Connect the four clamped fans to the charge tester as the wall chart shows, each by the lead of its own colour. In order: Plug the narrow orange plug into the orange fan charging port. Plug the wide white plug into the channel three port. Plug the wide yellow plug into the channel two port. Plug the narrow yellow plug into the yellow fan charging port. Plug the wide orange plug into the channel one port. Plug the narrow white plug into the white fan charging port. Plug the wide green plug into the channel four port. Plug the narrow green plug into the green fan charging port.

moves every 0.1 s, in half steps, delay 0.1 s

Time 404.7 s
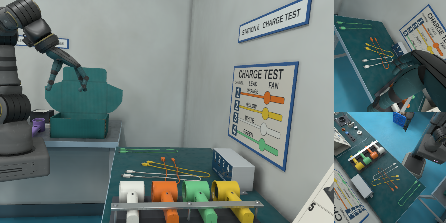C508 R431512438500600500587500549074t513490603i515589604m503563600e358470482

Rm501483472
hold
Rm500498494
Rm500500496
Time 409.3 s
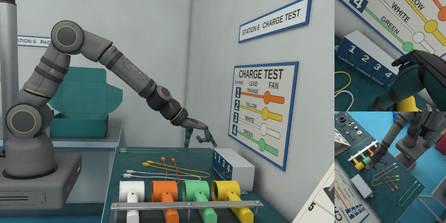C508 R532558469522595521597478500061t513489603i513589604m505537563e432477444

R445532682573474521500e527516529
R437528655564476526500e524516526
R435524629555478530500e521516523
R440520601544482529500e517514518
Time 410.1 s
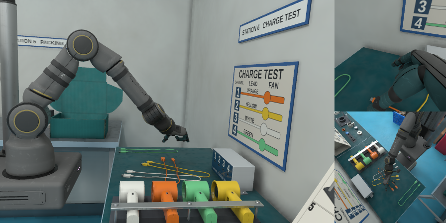C508 R515564508493573568599498512061t513489603i513589604m505537563e437481450

hold
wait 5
R501500497
R501498496
hold
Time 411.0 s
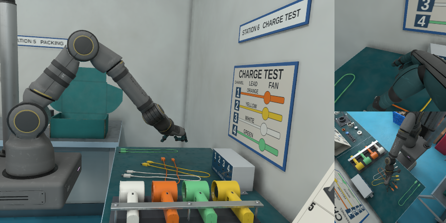C508 R514565509491572568599500513061t513489603i513589604m505537563e438481450

R501498497
hold
hold
R500504500t500505501i500495501
R499508498t500509500i499490499
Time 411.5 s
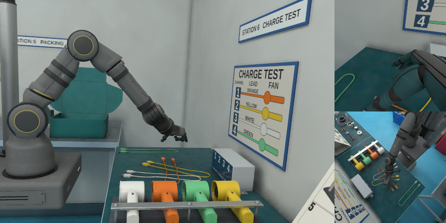C508 R514565508491572568599500513059t513490604i513588604m505537563e438481450

R499514498t500511496i500488494
R501518497t500513489i500486487
R502522499t500512487i500489488
R502524499t500511490i500490492
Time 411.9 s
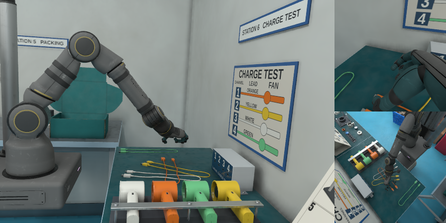C508 R514567508491572568599500513034t513506596i513569594m505537563e439482450

R500526500t501511495i501490498
R499526498t501510498i502489500
R499526498503500501500t501509499i501495500
R499526498t500504500i500496500
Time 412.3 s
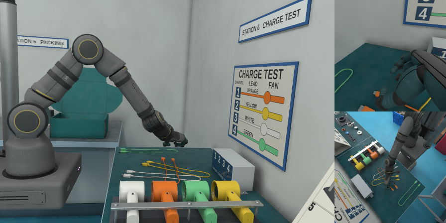C508 R514572508491572569599500513017t514518591i514558592m505537563e441484451

R502526499i500499499
R502524499t500499499i501493498m501500498
R500526500t500498500i500499500m501500500
R500524500t500502499i500499500
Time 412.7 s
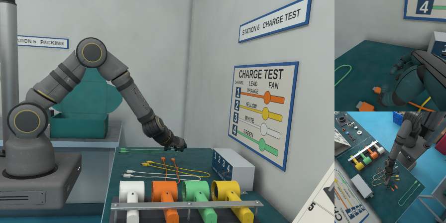C508 R514576508490572569599500513014t514519590i515554591m505537562e444486452

R500526500t501509498i501494498m500500499
R502524499t500501500i500501500m499500500
R501526497t500502500i500499500
R501524497t500498501i499504501m500500501
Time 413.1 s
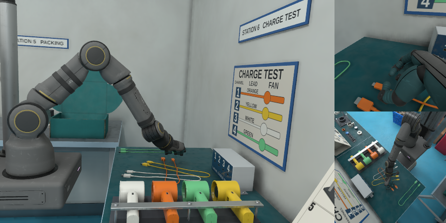C508 R514580508490572569599500513010t514523590i515554591m505537562e446488453

R499520498i499502501
R499516498
hold
hold
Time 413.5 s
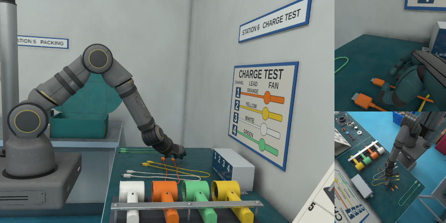C508 R514583508490572569599500514011t514523590i514556592m505537562e448490454

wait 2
R500502506
R500506513
R500512519498500501500
R500516519
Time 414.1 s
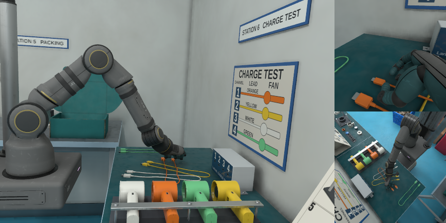C508 R514584509491572569599500513011t514523590i514556592m505537562e448490455

R499520515
R501520508
R501518502
R500512500
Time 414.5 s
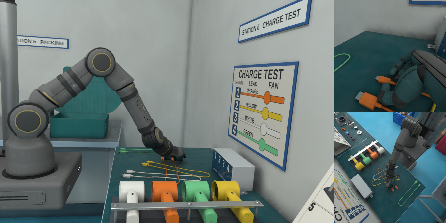C508 R514587512490572568599501514011t514523590i514556592m505537562e449492457

hold
hold
Ri500501500
hold
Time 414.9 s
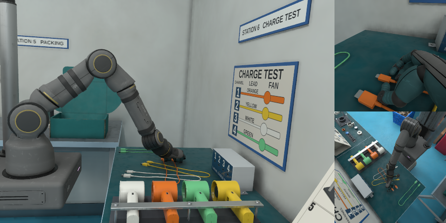C508 R514588512491572569599500513011t514523590i514556591m505537562e450493457

hold
R499506498
hold
Rt499500501i499501501
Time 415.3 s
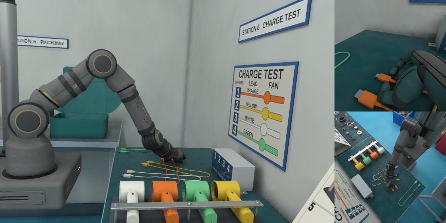C508 R514588512491572569599500514011t515523590i515556591m505537562e450493457

hold
hold
Rt499499501
Rt500504501i501496501
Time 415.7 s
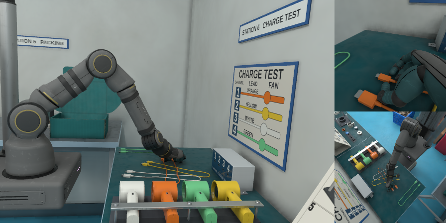C508 R514588512491572569599500514011t515523590i514556591m505537562e450493457

Rt500504500
Ri501495500
Rt499503500i500495500
R500506500i500495500
